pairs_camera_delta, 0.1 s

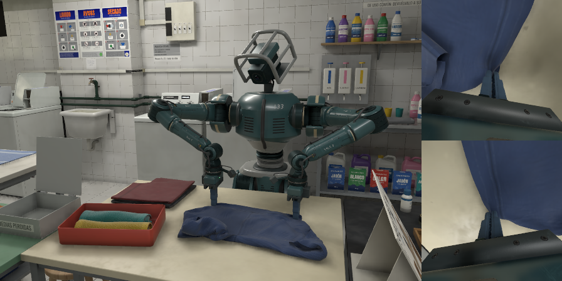R 13 247 1480, 2 97 22, -32 22 -92, 2. L 311 272 1344, 2 97 22, 42 -21 88, 4. Base. Camera 1397, -2 -98 -22

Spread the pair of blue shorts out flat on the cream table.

R: position x=+0 y=-1 z=-1 grip=-1 | L: position x=+1 y=+2 z=+0 rotation rx=+0.2 ry=-0.1 rz=-0.1 grip=-4 | base forward=+0 left=+0 turn_left=+0.0
